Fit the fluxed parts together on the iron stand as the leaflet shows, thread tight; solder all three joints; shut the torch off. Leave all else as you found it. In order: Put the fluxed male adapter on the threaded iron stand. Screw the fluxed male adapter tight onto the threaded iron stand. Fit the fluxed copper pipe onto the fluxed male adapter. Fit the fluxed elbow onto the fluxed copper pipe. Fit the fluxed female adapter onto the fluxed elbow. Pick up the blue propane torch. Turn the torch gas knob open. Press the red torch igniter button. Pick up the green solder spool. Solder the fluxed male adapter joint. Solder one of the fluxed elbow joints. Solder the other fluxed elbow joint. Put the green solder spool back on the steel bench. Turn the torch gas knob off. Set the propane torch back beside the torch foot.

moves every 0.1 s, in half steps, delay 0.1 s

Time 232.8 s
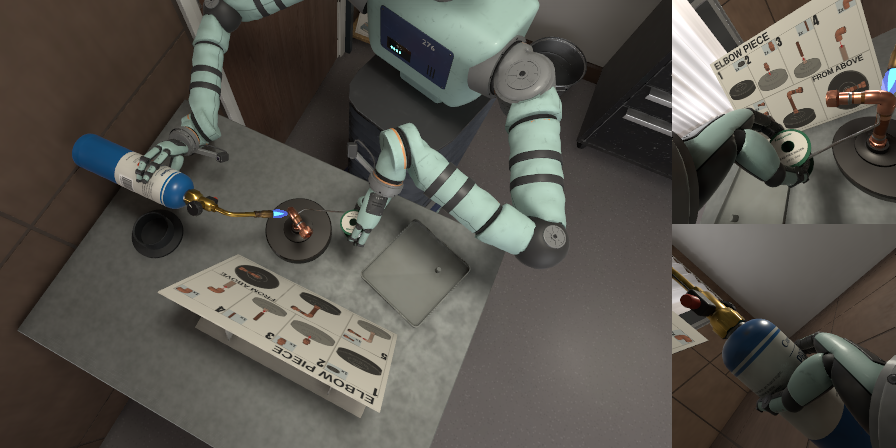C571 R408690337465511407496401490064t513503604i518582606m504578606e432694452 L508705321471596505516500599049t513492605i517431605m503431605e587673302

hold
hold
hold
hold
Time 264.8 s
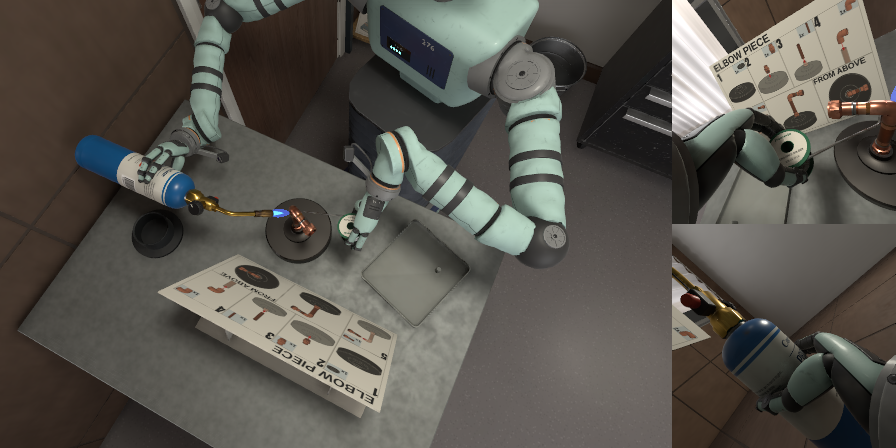C571 R408693339465511407496401490064t514503604i518582606m504578606e433695453 L506705318471596505516500599048t512492604i517431605m503431606e587672302

Lt503465491m501513497
hold
hold
hold
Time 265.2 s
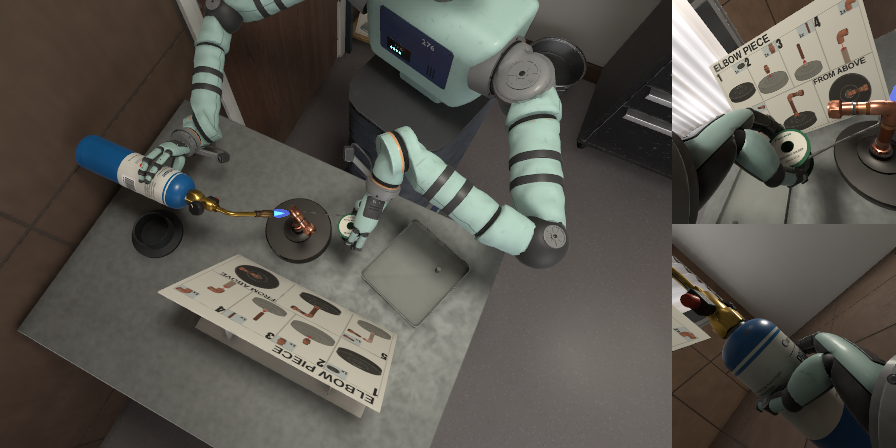C571 R408693338465511407496401490064t514503604i518582606m504578606e433695453 L506705318471596505516500599048t512492604i518431605m503431606e587672302

hold
hold
hold
hold
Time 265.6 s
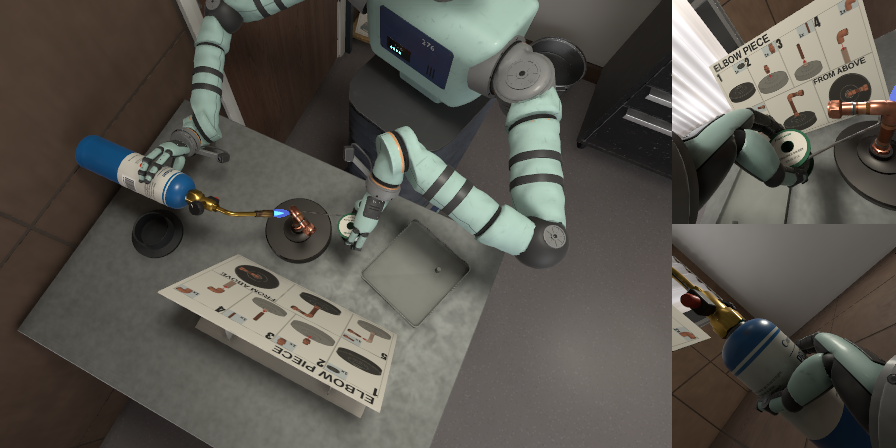C571 R408693338465511407496401490064t514503604i518582606m504578606e433695453 L506705318471596505516500599048t512492604i518431605m503431606e587672302

hold
Lt504465491
hold
hold
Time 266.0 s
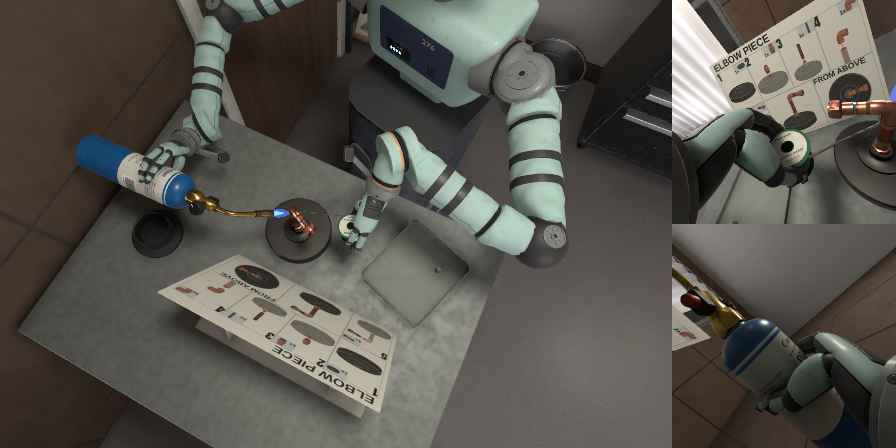C571 R408693338465511407496401490064t514503604i518582606m504578606e433695453 L506705318471596505516500599048t512492604i518431605m503431606e587672302

hold
hold
hold
Rt500545490
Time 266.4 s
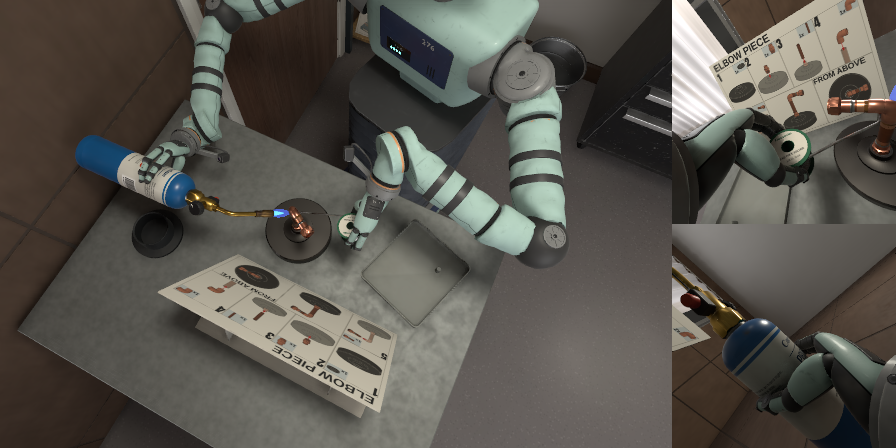C571 R408693338465511407496401490064t514503604i518582606m504578606e433695453 L506705318471596505516500599049t513492604i518431605m503431606e587672302

hold
hold
hold
hold
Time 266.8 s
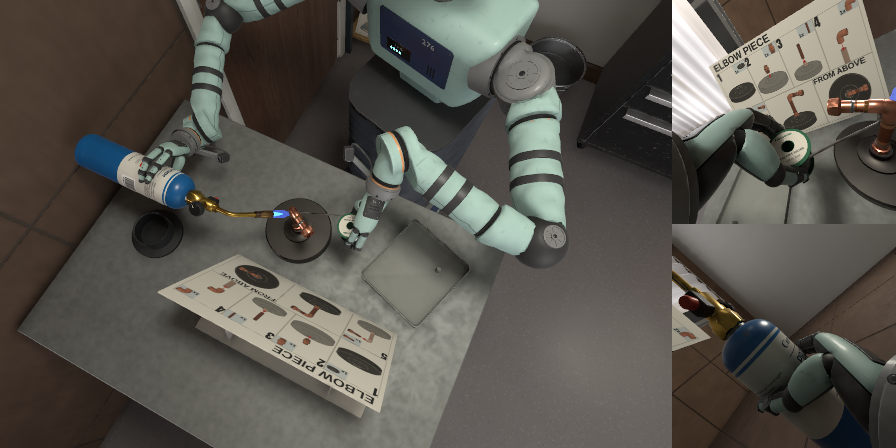C571 R408693338465511407496401490064t512503604i518582606m504578606e433695453 L506705318471596505516500599049t513492604i518431605m503431606e587672302

hold
hold
Rt503545490
hold
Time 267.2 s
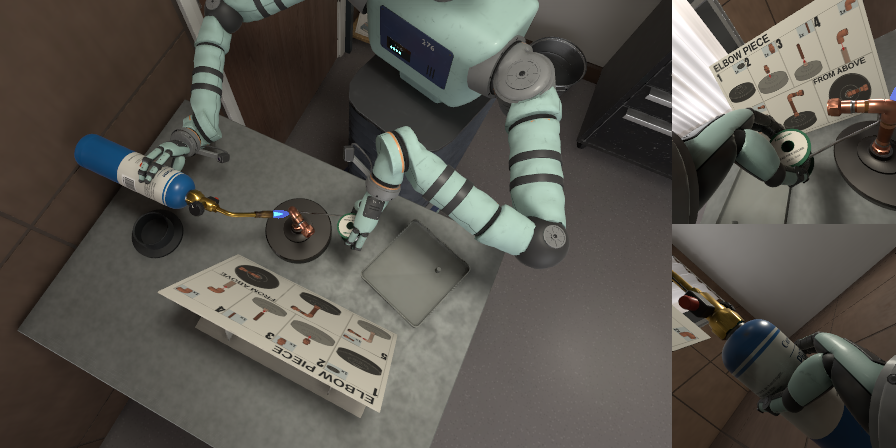C571 R408693338465511407496401490064t512503604i518582606m504578606e433695453 L506705318471596505516500599049t513492604i518431605m503431606e587672302

hold
hold
hold
hold
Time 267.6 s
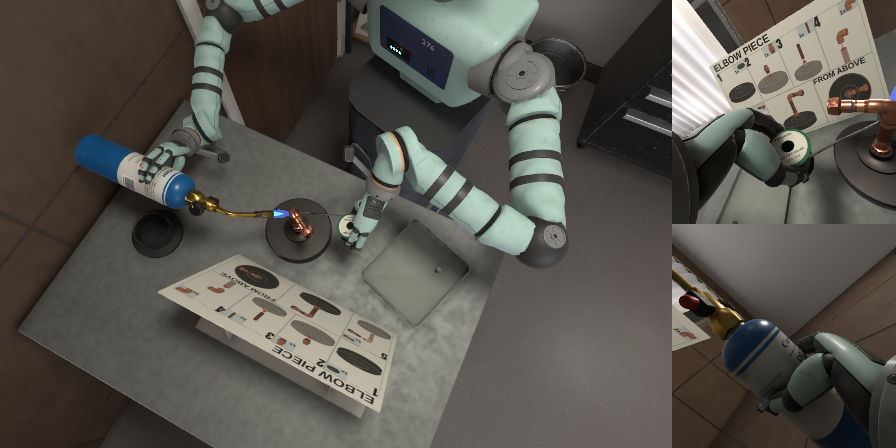C571 R408693338465511407496401490064t513503604i518582606m504578606e433695453 L506705318471596505516500599049t513492604i518431605m503431606e587672302

hold
hold
hold
hold
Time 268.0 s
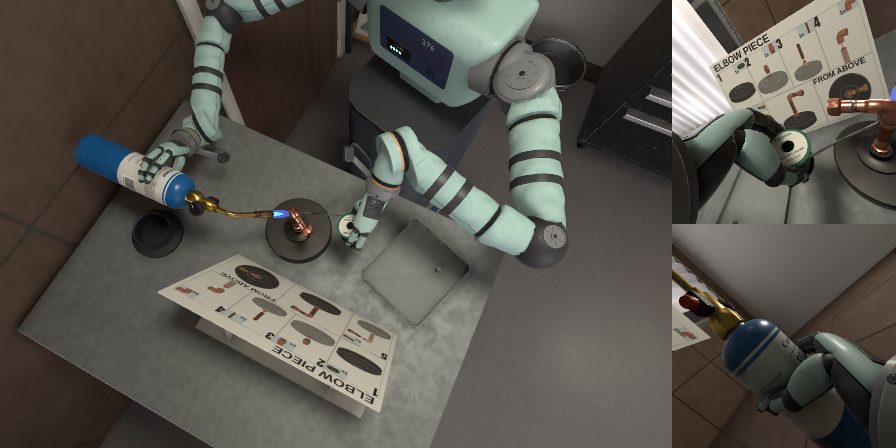C571 R408693338465511407496401490064t513503604i518582606m504578606e433695453 L506705318471596505516500599049t513492604i518431605m503431606e587672302

hold
hold
hold
hold
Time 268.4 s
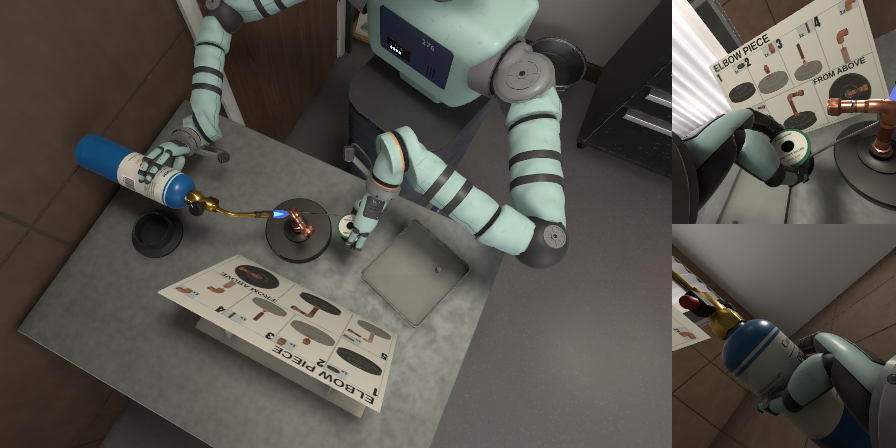C571 R408693338465511407496401490064t513503604i518582606m504578606e433695453 L506705318471596505516500599049t513492604i518431605m503431606e587672302

R500488500
R497484499 L505496502
R497484499
R496484499 L506494500
